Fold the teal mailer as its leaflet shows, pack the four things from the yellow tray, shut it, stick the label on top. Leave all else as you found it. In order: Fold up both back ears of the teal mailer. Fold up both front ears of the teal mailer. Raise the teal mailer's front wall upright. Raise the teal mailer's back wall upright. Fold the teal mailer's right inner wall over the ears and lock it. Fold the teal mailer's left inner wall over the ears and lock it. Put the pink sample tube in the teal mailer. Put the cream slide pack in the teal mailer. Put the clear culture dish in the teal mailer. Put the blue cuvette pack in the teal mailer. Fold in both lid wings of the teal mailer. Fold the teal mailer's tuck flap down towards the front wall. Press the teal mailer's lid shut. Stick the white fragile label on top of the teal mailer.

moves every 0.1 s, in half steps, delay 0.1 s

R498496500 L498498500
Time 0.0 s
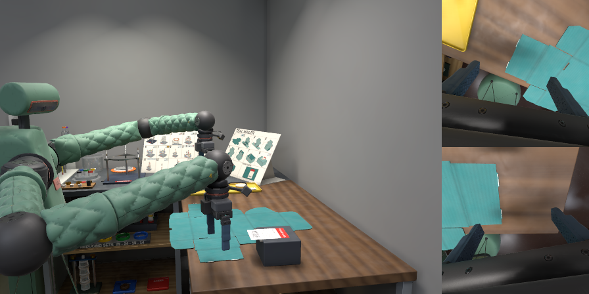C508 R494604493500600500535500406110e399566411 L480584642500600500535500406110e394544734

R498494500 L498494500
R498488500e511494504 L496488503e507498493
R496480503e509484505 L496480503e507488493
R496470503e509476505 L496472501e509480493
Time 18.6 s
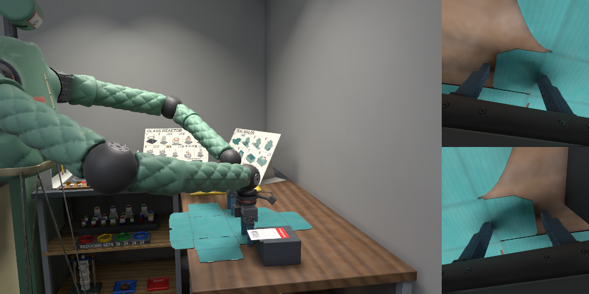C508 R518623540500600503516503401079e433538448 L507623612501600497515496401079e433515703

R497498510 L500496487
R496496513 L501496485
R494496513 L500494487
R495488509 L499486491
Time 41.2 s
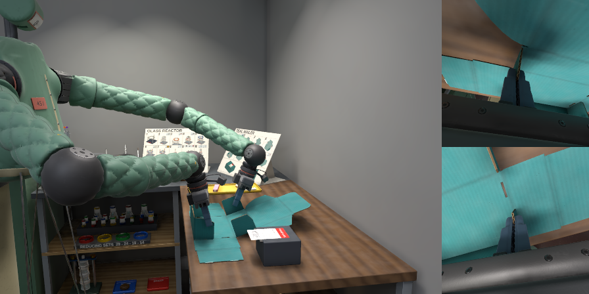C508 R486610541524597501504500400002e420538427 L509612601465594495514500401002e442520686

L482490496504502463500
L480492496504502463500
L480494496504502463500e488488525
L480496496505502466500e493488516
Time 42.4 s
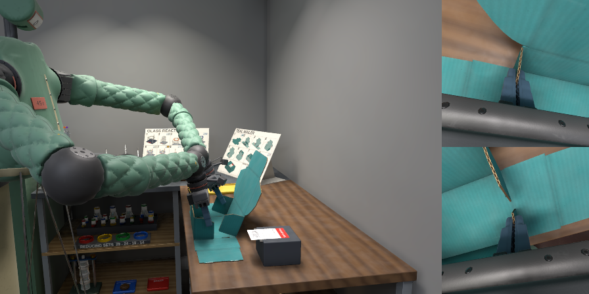C508 R486610541523597501504500400002e420538428 L499609599548588507514500401002e431514706

L480506496505500466500
L482508496505500464500e497538491
L482508496505502464500e498536487
L484506497505502466500e498536487
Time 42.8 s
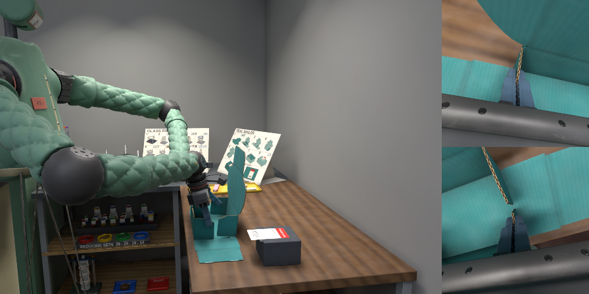C508 R486610541523597501504500400002e420538428 L495611599570571510514500401002e429521706

L484506497506500468500e499538485
L489504496505500478500e501530485
Le503512490
hold
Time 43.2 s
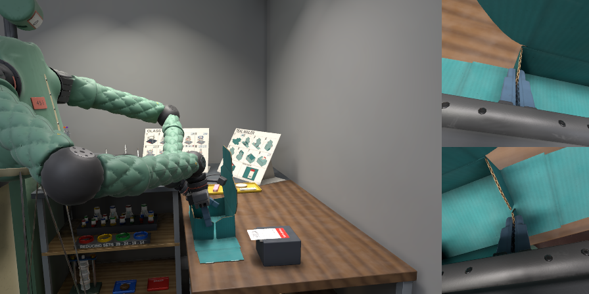C508 R486610541523597501504500400002e420537428 L493611599581558512514500401002e428527705

hold
R499498502500502500520
hold
hold
hold
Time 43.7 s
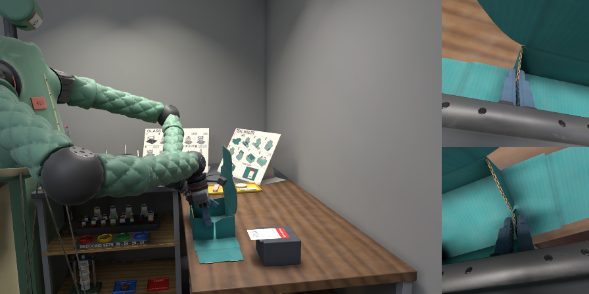C508 R486610541523597501504500400019e420538428 L492611598581558511514500401002e428527705

hold
hold
R499474496
R499434489503500499500
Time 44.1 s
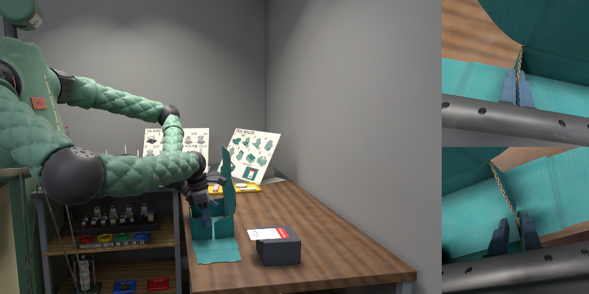C508 R486610541523597501504500400022e420538428 L492611598581557511513500401002e428527705

R503424472510498501493
R511450447518494510500
R517474428524490518487e459478445
R521488423527488519500e459484451
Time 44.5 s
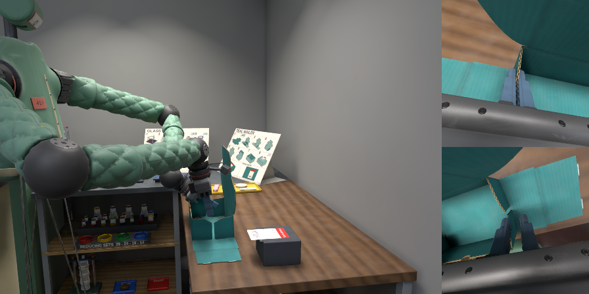C508 R488597533518598511506510401008e416532420 L492611598581557511513500401002e429527705

R520496426527488519500
R518498426525488521500
R518504426527490519492
R515516429530492516500
